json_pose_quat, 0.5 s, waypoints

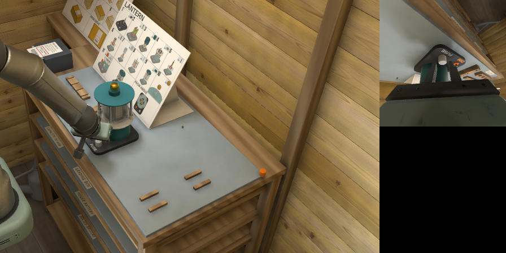R 407 38 60, 38 39 -84, -71 70 0, 30. Camera -62 -975 1100, 48 58 -66, 81 -58 8
{"arm": {"position": [0.407, 0.038, 0.060], "rotation": [0.261, -0.370, 0.884, 0.111], "gripper": 0.030}}

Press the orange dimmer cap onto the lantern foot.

{"arm": {"position": [0.432, 0.001, 0.087], "rotation": [0.256, -0.428, 0.864, 0.062], "gripper": 0.033}}
